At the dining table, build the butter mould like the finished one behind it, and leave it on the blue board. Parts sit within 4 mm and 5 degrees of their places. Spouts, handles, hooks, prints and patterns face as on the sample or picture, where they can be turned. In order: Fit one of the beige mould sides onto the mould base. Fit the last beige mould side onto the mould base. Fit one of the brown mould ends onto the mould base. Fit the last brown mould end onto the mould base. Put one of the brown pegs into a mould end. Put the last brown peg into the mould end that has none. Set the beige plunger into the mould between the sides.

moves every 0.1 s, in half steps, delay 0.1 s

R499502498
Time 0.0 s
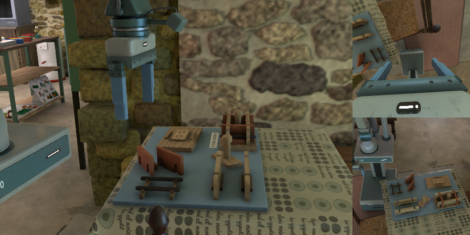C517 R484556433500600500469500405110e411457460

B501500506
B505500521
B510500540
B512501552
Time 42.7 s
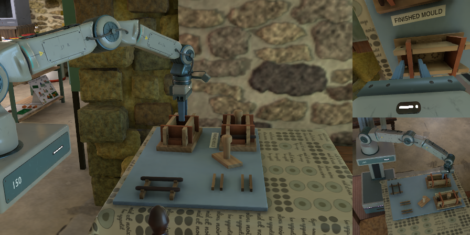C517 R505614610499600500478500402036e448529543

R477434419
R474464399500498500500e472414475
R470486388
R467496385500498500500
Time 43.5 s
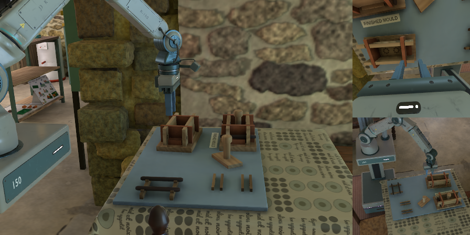C517 R495600573500600501480501402036e438487525

R467500385500496500500
R469502384
R469502382
R469502384499498502500
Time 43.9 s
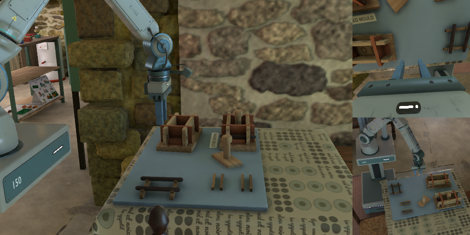C517 R488600549501600501482501402036e435477514

R469502384
R469502384498498501500
R467502385500498500500
R467504385500498500500
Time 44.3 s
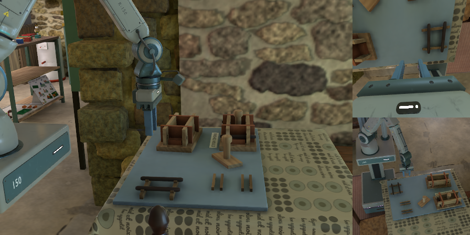C517 R482600526500600500483500401036e433470502

R469508384500498500500
R472526396
R478558417498498501500
R486578442
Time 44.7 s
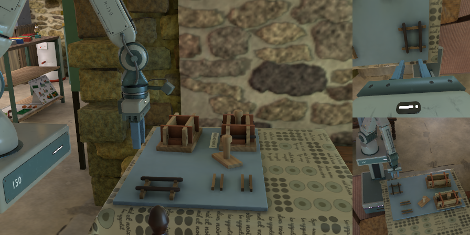C517 R475602504501600500485501401036e433466490

R493574469
R497550488
R499526496
hold
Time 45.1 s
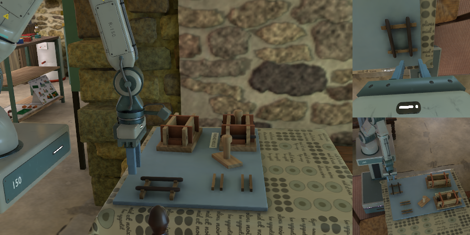C517 R473615496500600500486500401036e445473488

hold
hold
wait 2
R501504498
hold
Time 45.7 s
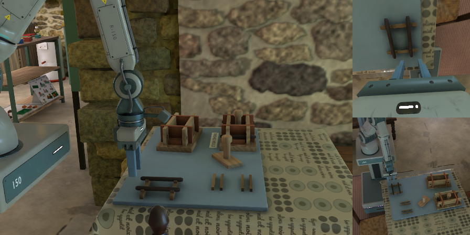C517 R473616497500600499486499401036e446473488

hold
hold
R500522494502500501488
R500540494
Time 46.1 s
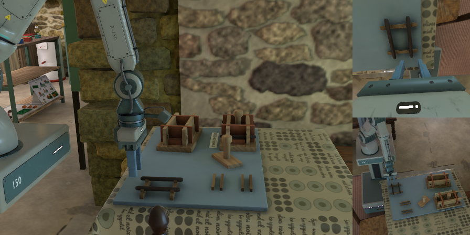C517 R474616497500600499486499401036e446473488

R500550494501500502500
R499546498
R497538497
R499528496
